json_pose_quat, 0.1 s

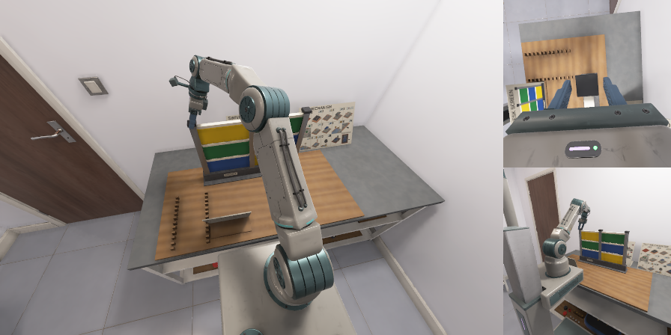R 669 266 430, 0 41 -91, 100 0 0, 56. Base. Head -11 49. Camera 0 135 854, 64 -13 -76, -20 -98 0
{"arm": {"position": [0.669, 0.266, 0.430], "rotation": [0.148, -0.690, -0.693, -0.146], "gripper": 0.056}, "base": [0.000, 0.000, 0.000], "head": [-0.199, 0.859]}

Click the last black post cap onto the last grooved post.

{"arm": {"position": [0.669, 0.265, 0.435], "rotation": [0.148, -0.690, -0.693, -0.145]}, "head": [-0.197, 0.859]}
